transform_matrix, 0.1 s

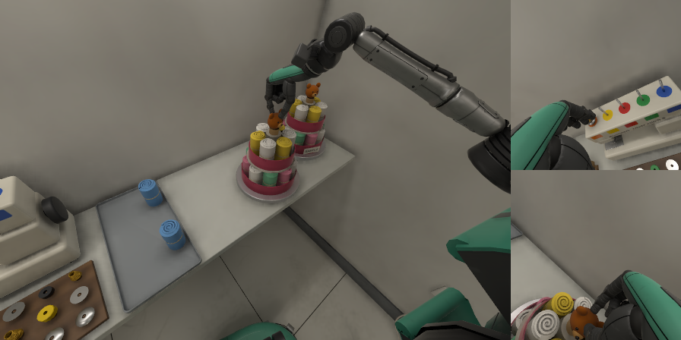R 550 -274 261, 3 1 -100, 90 43 3, 6, tips 14 32 124, 15 62 125, 6 44 74, -10 40 66, -22 39 60. L 349 419 339, 1 -1 -100, -86 -51 -1, 96, tips 15 12 123, 21 -106 124, 4 -106 125, -13 -107 122, -28 -104 102. Base. Head -22 38. Camera 132 -31 512, 65 -30 -70, -37 -93 5
right matrix: -0.428 0.903 0.027 0.550 0.904 0.428 0.014 -0.274 0.001 0.030 -1.000 0.261; gripper: 0.006; thumb: 0.014 0.032 0.124; index: 0.015 0.062 0.125; middle: 0.006 0.044 0.074; ring: -0.010 0.040 0.066; little: -0.022 0.039 0.060
left matrix: 0.513 -0.859 0.014 0.349 -0.859 -0.513 -0.005 0.419 0.012 -0.010 -1.000 0.339; gripper: 0.096; thumb: 0.015 0.012 0.123; index: 0.021 -0.106 0.124; middle: 0.004 -0.106 0.125; ring: -0.013 -0.107 0.122; little: -0.028 -0.104 0.102
base: 0.000 0.000 0.000
head: -0.385 0.663

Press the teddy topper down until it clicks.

right matrix: -0.432 0.902 0.003 0.551 0.902 0.432 0.009 -0.276 0.007 0.006 -1.000 0.261; gripper: 0.005; thumb: 0.015 0.032 0.124; index: 0.015 0.062 0.126; middle: 0.006 0.044 0.075; little: -0.021 0.039 0.060
left matrix: 0.512 -0.859 0.012 0.352 -0.859 -0.513 -0.004 0.418 0.009 -0.008 -1.000 0.340
